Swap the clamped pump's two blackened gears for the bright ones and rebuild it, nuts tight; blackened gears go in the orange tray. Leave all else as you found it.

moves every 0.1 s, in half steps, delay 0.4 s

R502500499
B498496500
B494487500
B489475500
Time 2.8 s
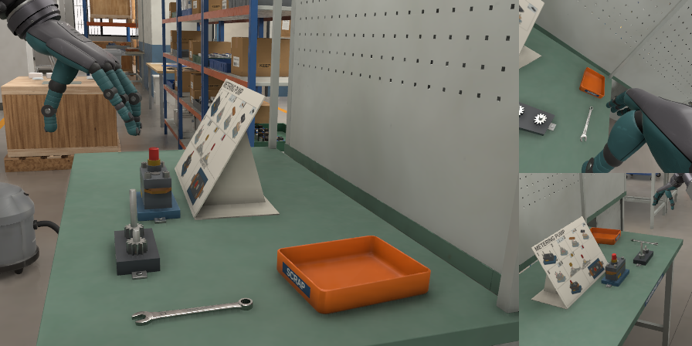C515 R443536418500600499600500502093t515490622i521603619m504605623r487605619l472601598e397499424

B484465500
B481457500
R500500500 B479453500
B479453500
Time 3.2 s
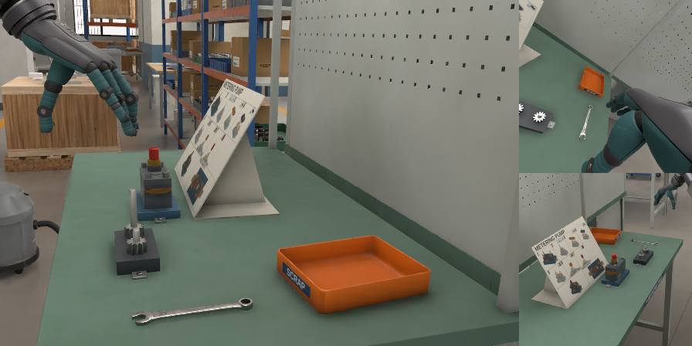C515 R443535416500600499600500502093t515490622i521603619m504605623r487605619l472601598e396499421

B480457500
B484465500
B489475500
B494487500
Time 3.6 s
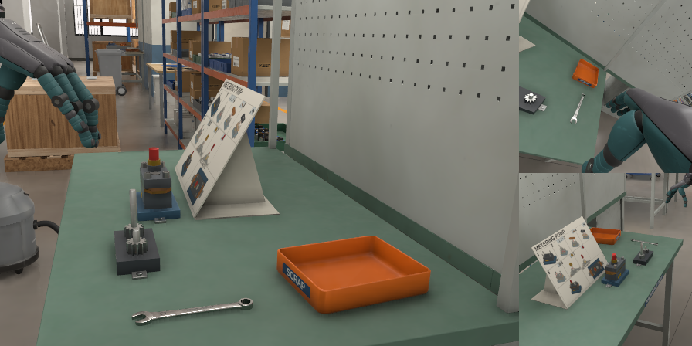C515 R435536398500600499600500502093t515490622i521603619m504605623r487605619l472601598e389499404

hold
hold
hold
hold
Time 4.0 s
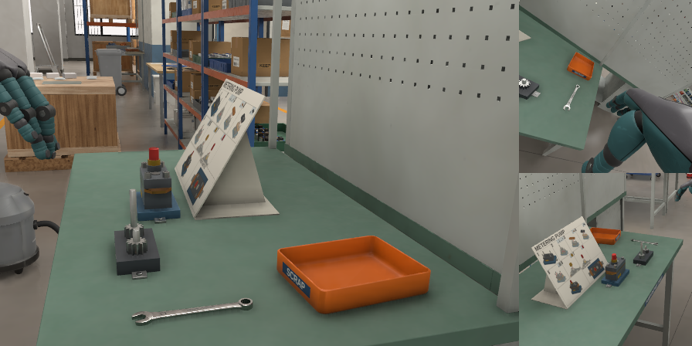C515 R428536382501600500600499502093t515490622i521603619m504605623r487605619l472601598e382499389

hold
Ri498500500m500490501r500496501
Ri497500500m500468497r500473503l501488505
Ri495500500m501443480r501445491l504462505
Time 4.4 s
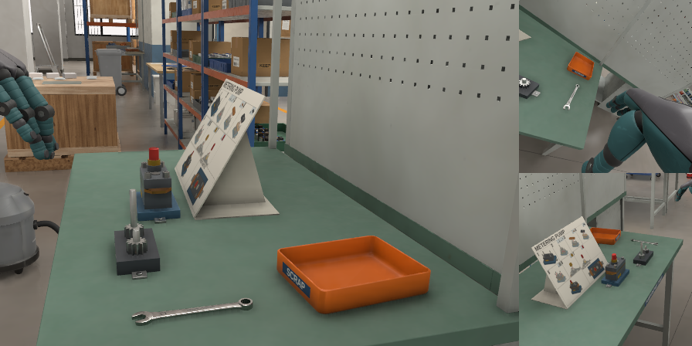C515 R428536382500600499600500502093t515490622i521603619m504605623r487605619l472601598e382499388

Rm502447469r503437468l508441489
Rm501465472r504453457l509445470
Rr503479467l507467468
Rm501494492l504488479
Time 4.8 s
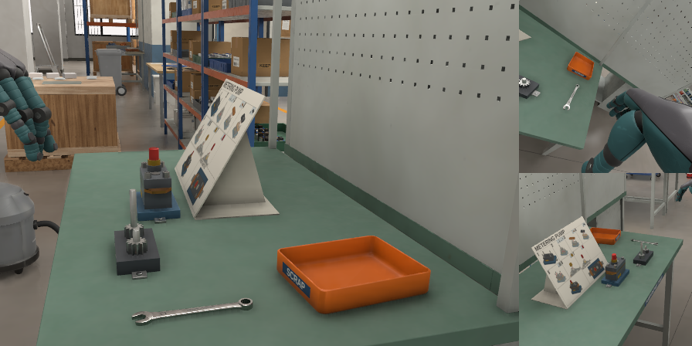C515 R428536382501600499600500502090t515490622i519603619m504585623r487590622l472595601e382499388

Rm501496493r500499495l502497492
R508502509t500503500i499498501r500499497l502499497
R522506533500502500500t500506500i499495502m500499497
R538512561500506500500t500509500i499492502
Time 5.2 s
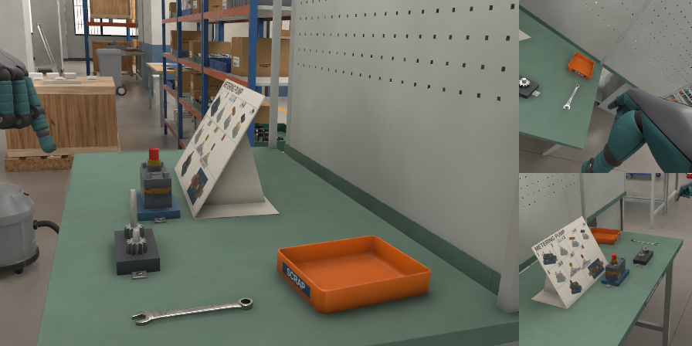C515 R428536382501600499600499502067t515490622i516603619m506540594r491533583l480536580e382499388

R550514582500508500500t500511500i500490503
R551516591500508500500t500511500i500490502
R548516598500510500500t500512500i500492502
R544516603500510500500t500511500i500492501
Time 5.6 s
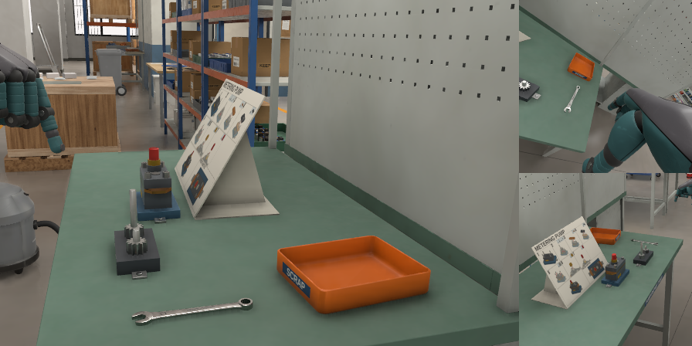C515 R431536387501600499600499501059t515494622i515600620m506536587r491532579l482532571e383500390

R541516605502512499500t500508500i500492501
R537516605502512499500t500506500i500490501
R533516608502514499500t500504500i500489500
R530516610500514500500t500504500i500489500
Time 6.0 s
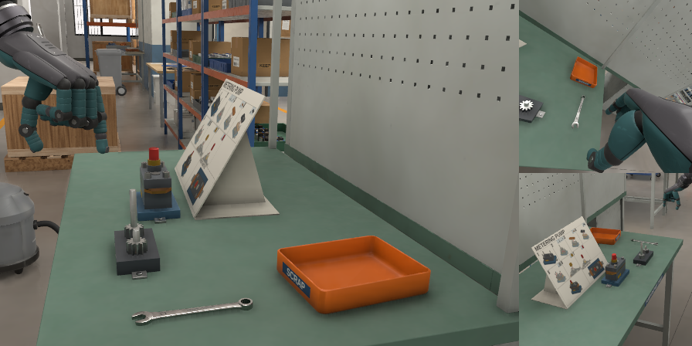C515 R441540407500600499600500494040t515508622i515589622m506536587r491532578l482532571e391502407

R525516610500514500500t500505500
R519516612502514499500t500506500i500495500
R514516615502514499500t500507500
R511516618500514500500t500499499i500496499
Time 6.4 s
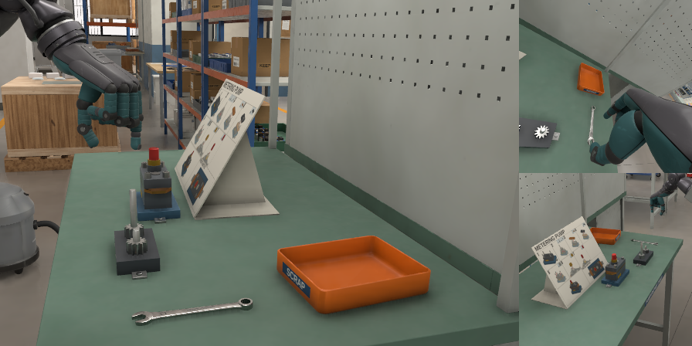C515 R449543430500600499599500484026t515515622i515577623m506536587r491532578l482532571e398505428

R507516618501514502500t501511497i502485497m500499497r500499497l501500498
R501516617503514501500t500501500i500501500m501500500r500499500l500501500
R495516616502512499500t500504499i500501500m501500500r500500499
R492516618500512500500t501512497i501492498m500499498r500499497l501500498
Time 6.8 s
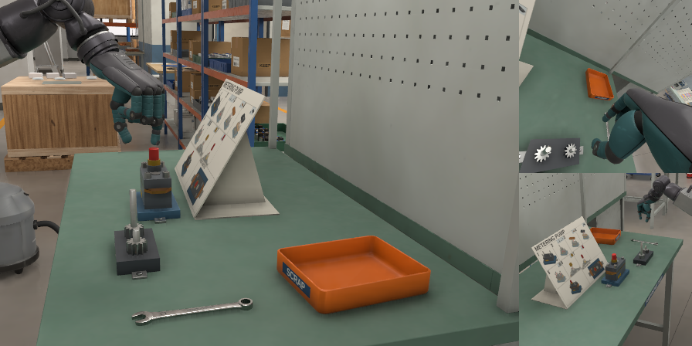C515 R452546451500600499597500475018t515521622i515570623m506536587r491532578l482532571e402508451

R488516619501512502500t502523492i503477493m500498496r500499496l502499496
R482516620503512501500t502519494i503481495m500498496r500499496
R476516619502510499500t499489504i498515503m500501503r500501502l500501503
R472516617500510500500i497519504l500501502
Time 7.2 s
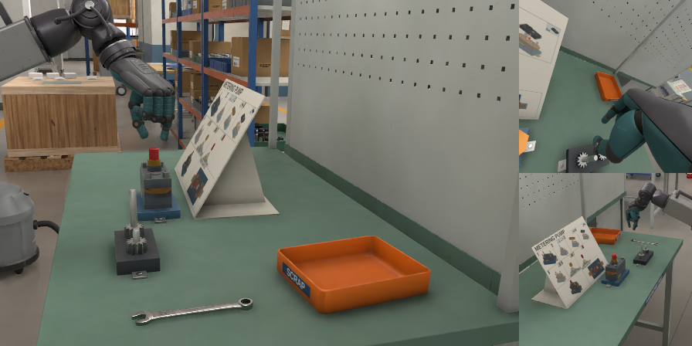C515 R452550480500600499593499464011t515526621i516567622m507536586r491531578l481532570e404510475

R468516615501508502500l500501502
R468516600501506502500t499494501l500500502
R478520565
R489520531503502501500
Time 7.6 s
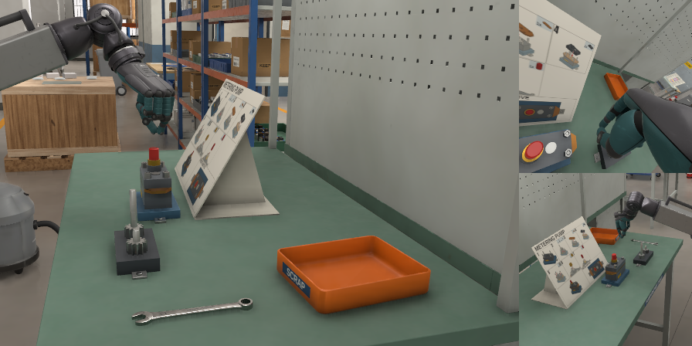C515 R448553506501600499590499456000t516535619i517559621m507535584r492531576l482532568e402512499

R498512508
hold
hold
hold
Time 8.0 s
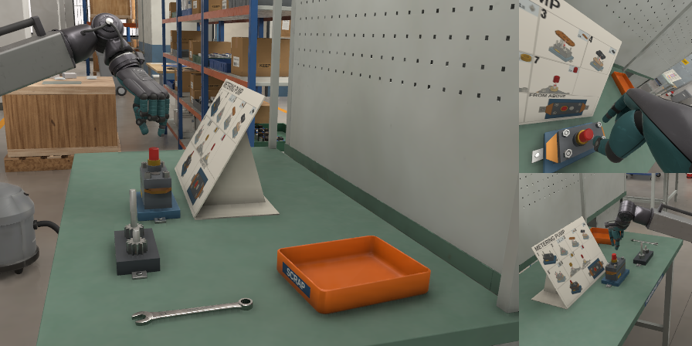C515 R442557524500600499588499452013t515525622i515570623m507536587r491532578l482532570e398515519

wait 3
R502498496
hold
R502500496
hold
hold
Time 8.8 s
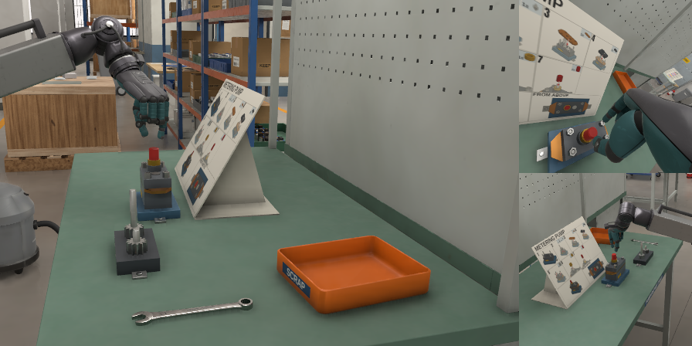C515 R442558525500600500588500452013t515525622i515570623m507536587r491532578l482532571e397517520

R501522502500496500500
R502542503500494500500
R502548503
R502538499
R502522499
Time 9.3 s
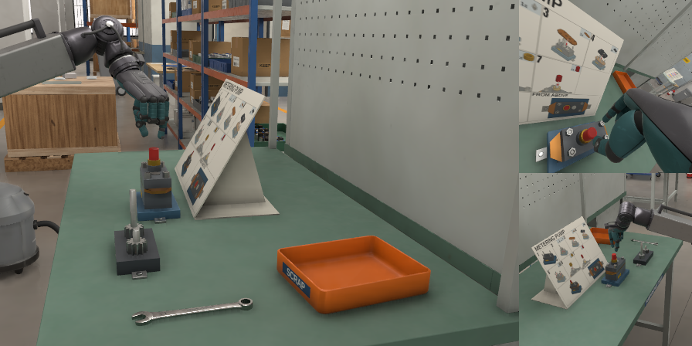C515 R442558525500600500588500452013t515525622i515570623m507536587r491532578l482532571e397516519

R501508497
hold
hold
Rt500502500
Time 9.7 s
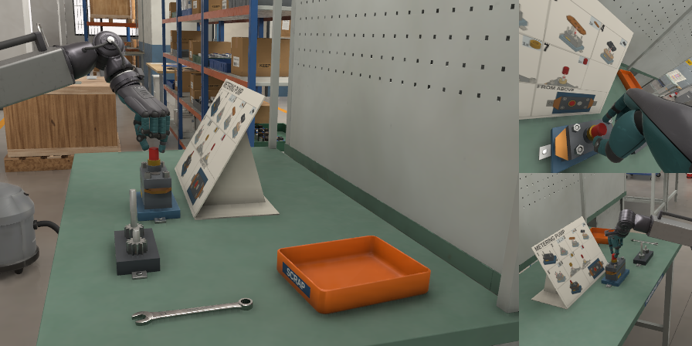C515 R442566526500600500589500454013t515525622i515570623m507536587r491532578l482532571e397524519

Rt500505500i500497500
hold
Rt500505500i500496500
Rt500504500i501496499
Rt500504500i501496499
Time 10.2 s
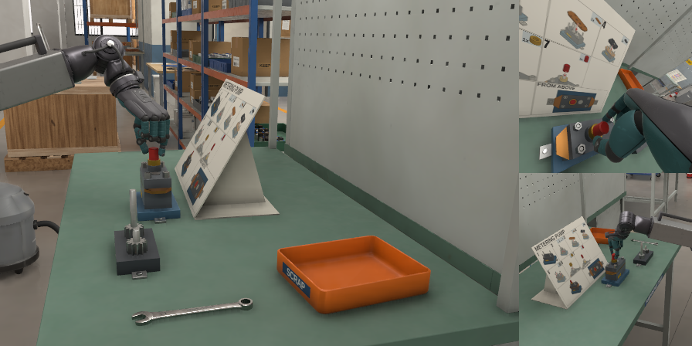C515 R442568526500600500589500454012t515526622i515570623m507536587r491532578l482532571e397525519

Rt500499500i500501500
Rt500504499i500497500m500500499r500499499l501500499
Rt501508497i501492499m500499496r500499496l501500497
Rt501512496i501488498m500498496l502499496
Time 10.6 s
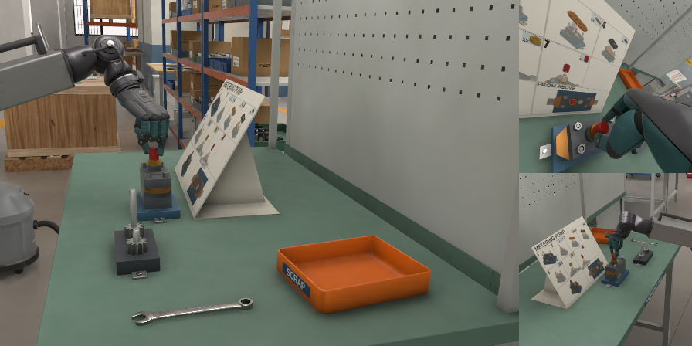C515 R442568526500600500589500454005t515531622i515566623m507536587r491532578l482532571e397525519

Rm500498496r500499496l502499496
Rt501512496i502488497m500498496r500499496l502500496
Rm500498496r500499496l502500496
Rm500499496r500499496l501499496
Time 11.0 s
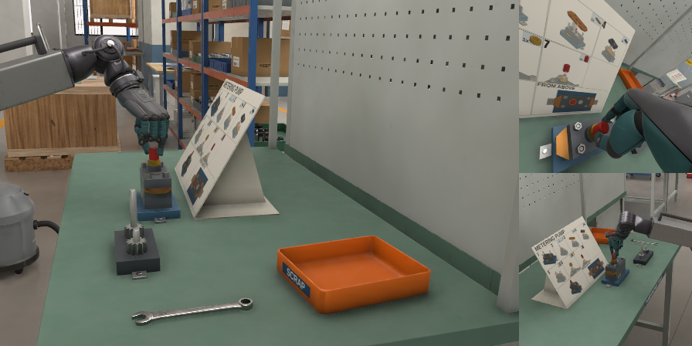C515 R442568526500600500589500454003t515532622i515565623m507536585r492531576l482532569e397525519

Rm500499496r500499496l501499496
R502498499m500499496r500499496l500499496
R502490499m500499496r500499496
R502480499m500499496r500499496l500501498
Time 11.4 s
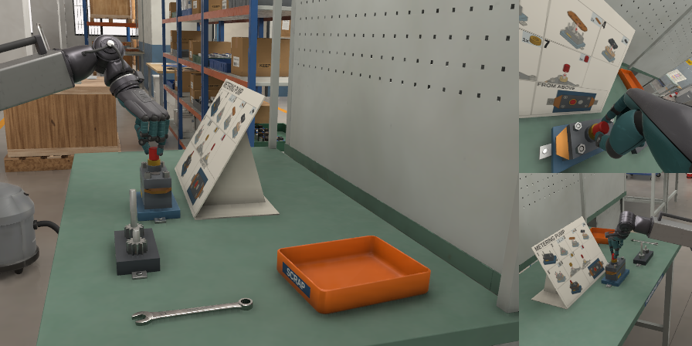C515 R442568526500600500589500454001t515533622i516564622m507533580r492530572l484531563e397525519

R503470498m500499496r500500496
R503466498
R502472499m500500497r500500497l500501499
R498478494
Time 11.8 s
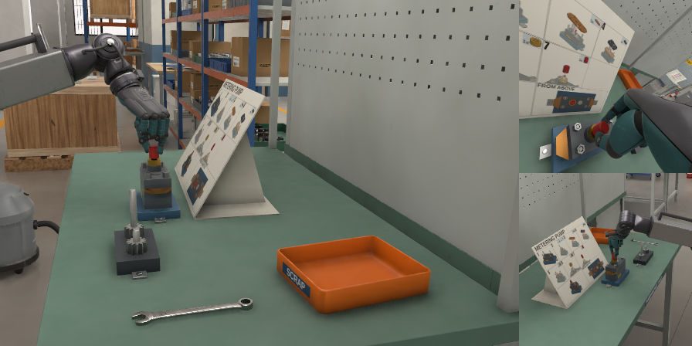C515 R442567526500600500589500454000t515533622i516564622m507532575r492529568l483530559e397524519

R486486476
R471490452
R456494431
R445498417
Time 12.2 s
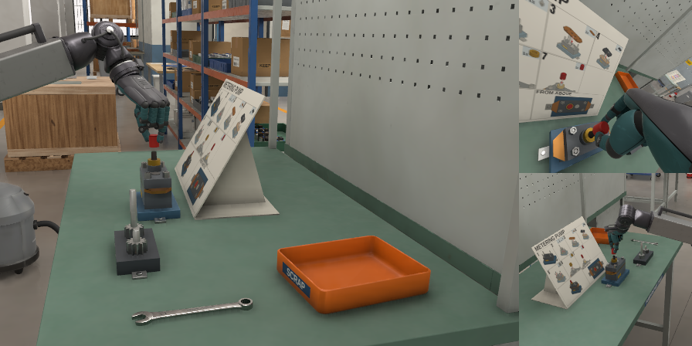C515 R442561526500600500589500454000t515533622i516564622m507532572r492529565l483531557e397519519

R438512414498500501500
R441528422
R458558444
R475588466
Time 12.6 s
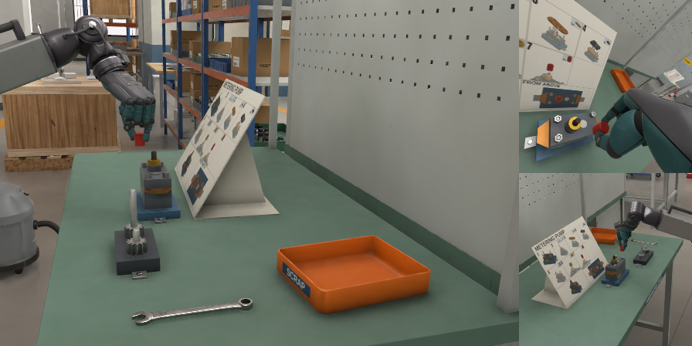C515 R435559515500600501589500454000t515533622i516564622m507532571r492528564l483531556e391517511

R490604485
R498606494
R501594497
R501580497
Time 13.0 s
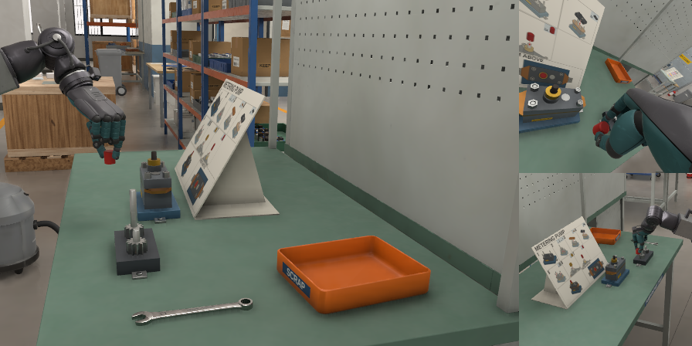C515 R424565502501600500589500454000t515533622i516564622m507532571r492528564l483531556e379524496

R502558499
R502538499
R502518499
hold
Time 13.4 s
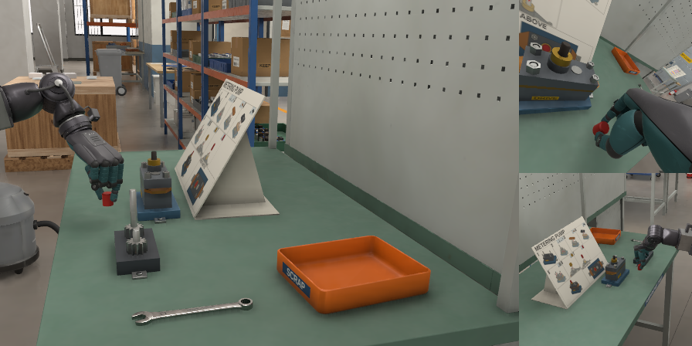C515 R423589500500600500589500454000t515533622i516564622m507532571r492528564l483531556e376542494

hold
hold
Rt501506498i500494499
R502498499t501500500i500501500r500500501
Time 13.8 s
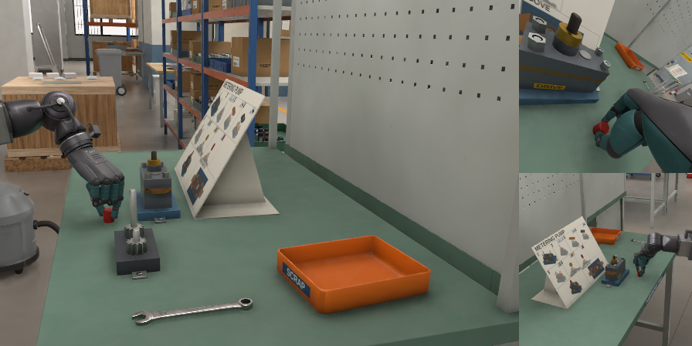C515 R423596500500600500589500454000t515533622i516564622m507532571r492528564l483531556e376549494

Rt500499500r500500501
Rr500500499
Rt499499500i501500500r500500499
Rt500498500i500501500m500500501r499500500
Rt500494500i500506500m500500502r500500501l500500501
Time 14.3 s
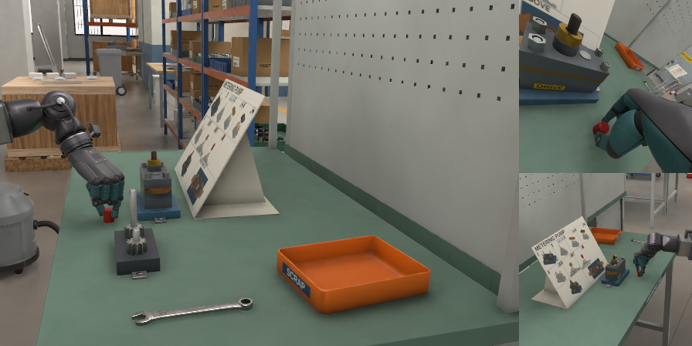C515 R423596500500600500589500454002t515532622i515566623m507532571r492528565l483531556e376549494

Rt500492500i499507500m500502506r500500505l500499505
Rm500501506r500502509l500499508
R501496497m499503511l500500506
R501478497r499502506l500500506
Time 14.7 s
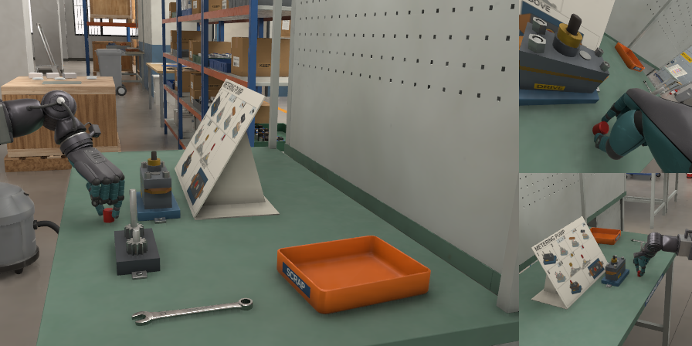C515 R423596500500600500589500454004t515530622i516566623m507532571r492528565l483531556e376549494

R502456499i499499500m500502507r499501505l499502507
R502430499m500501503
R502410499i500499500m500501503r500501502l500501502
R507398503m500501502l500501502
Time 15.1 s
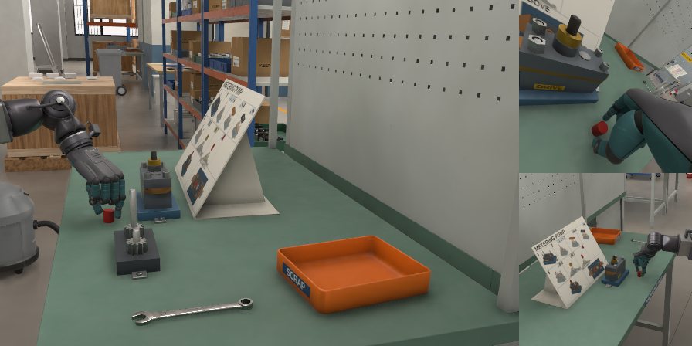C515 R422595500500600500589500454016t515523622i515573623m507534580r492530574l483531563e376549494

R515398512
R534416537m500501501
R554442563
R566472581
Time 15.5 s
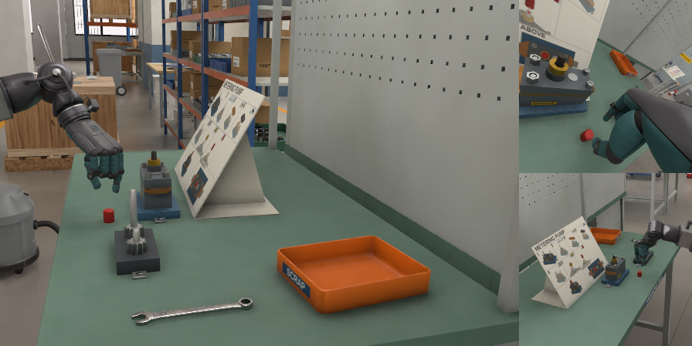C515 R422582500500600500589500454017t515523622i515572623m506535585r491531578l482532569e376538494

R568494584
R560518580
R547536563
R527546533
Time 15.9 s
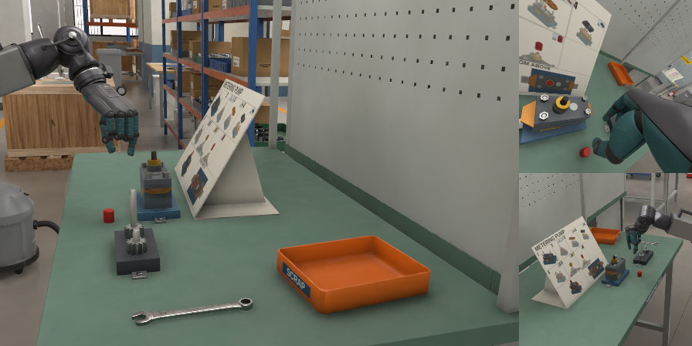C515 R430563510500600499589500454017t515523622i515572623m507536587r491532578l482533570e384523503

R509548511
R502530499
R501512497
hold
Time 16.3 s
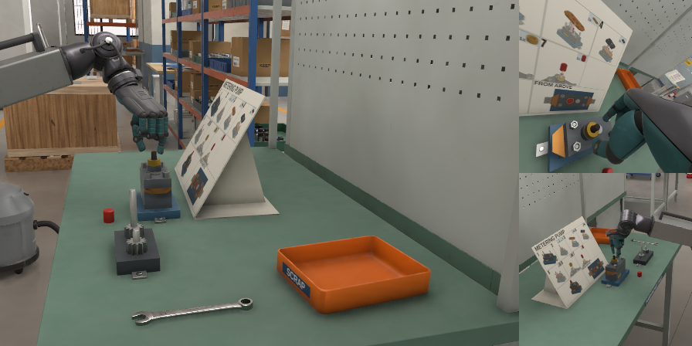C515 R442568525499600499589500454017t515523622i515572623m506536587r491532578l482533570e396524518

hold
Rt500501500i500501500
Rt500505500i500498500
hold
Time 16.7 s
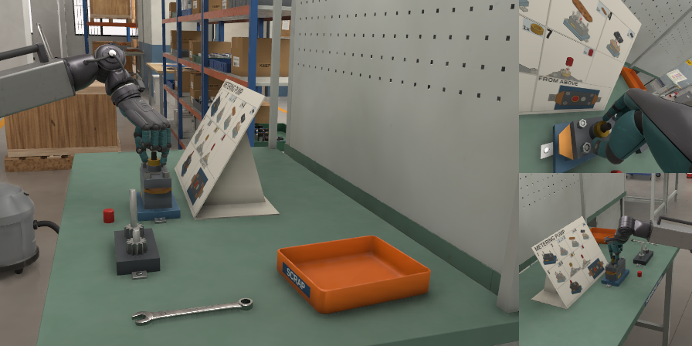C515 R442573526500600500589500454017t515523622i515572623m506536587r491532578l482533570e397529519

Rt500504500
Rt500504500
Rt500504500
Rt500499500i500499500
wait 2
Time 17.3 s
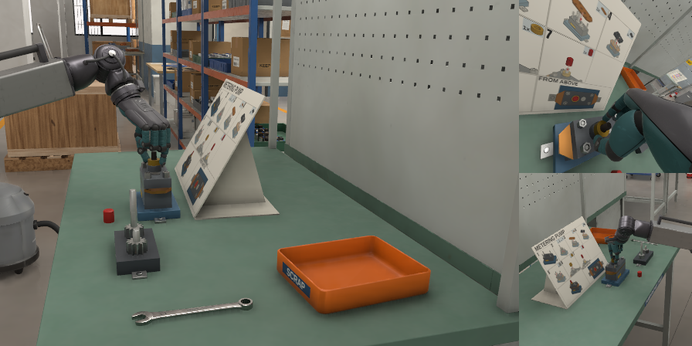C515 R442573526500600500589500454012t515527622i515570623m506536587r491532578l482533570e397529519

Ri499499500
hold
Ri500499500
Ri500498500
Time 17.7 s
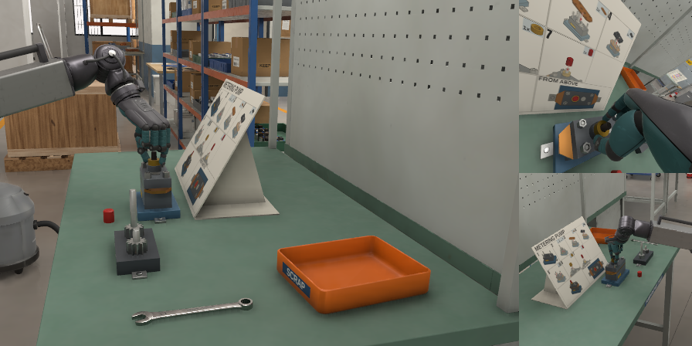C515 R442573526500600500589500454012t515526622i515569623m506536587r491532578l482533570e397529519

Ri500498500
Ri500498500
Ri500497500
Rt501504499m500500499
Rt501509498i501493499m500499496r500499496l501499498
Rm500498496l501499496
Rm500498496r500499496l502499496
Rm500498496r500499496l502499496
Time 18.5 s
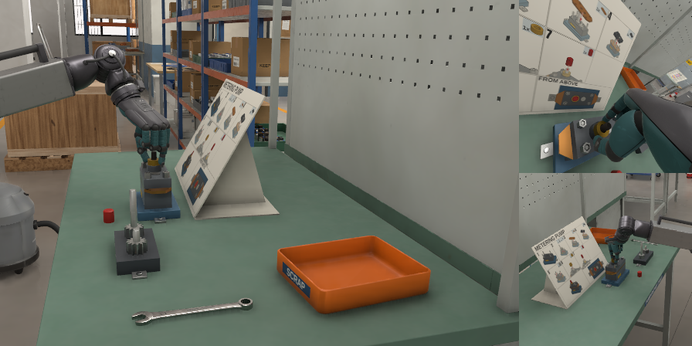C515 R442573526500600500589500454011t515526622i515568623m506536587r491532578l482533570e397529519

Ri501493499m500498496r500499496l501500496
Rm500499496r500499496l501499496
Rt500508498m500499496r500499496l501500497
R502492499i501492499m500499496r500499496l501500497
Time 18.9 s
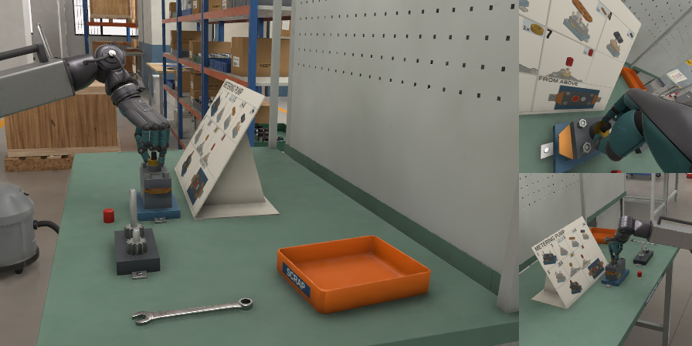C515 R442573526500600500589500454008t515528622i515567623m507535583r491531575l482532566e397529519

R502484499m500499496r500499496
R501476497m500499496r500499496l500500498
R501470497t501509498m500500496r500500496l500500498
R502464499r500500496
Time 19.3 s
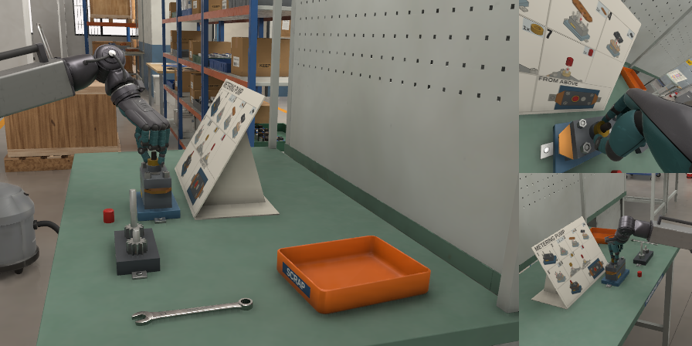C515 R442573526500600500589500454007t515528622i515567623m507533578r492530571l483531562e397529519

R502462499m500500497
R502470499t501510497i501492498r500500497
R498478497m500500498
R481484489i501491498r500500497
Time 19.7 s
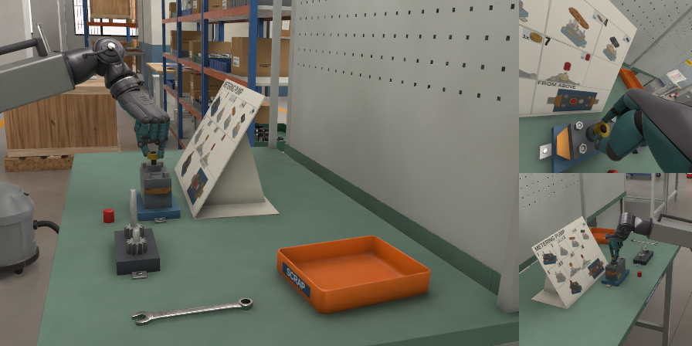C515 R442569526500600500589500454006t515528622i515566623m507532574r492529567l483531558e397525519

R457490478l501500500
R434496469
R418502463t501510497i502490498
R417522462t501511497i502489498
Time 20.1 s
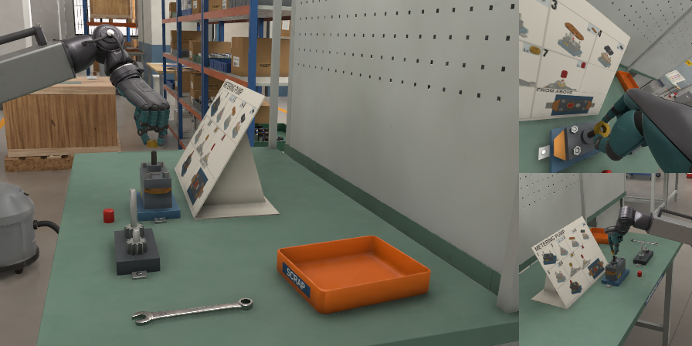C515 R442563526500600500589500454006t515529622i515566623m507532571r492529565l483531557e397520520

R429546466i502488498
R456574477
R482590488
R497598495
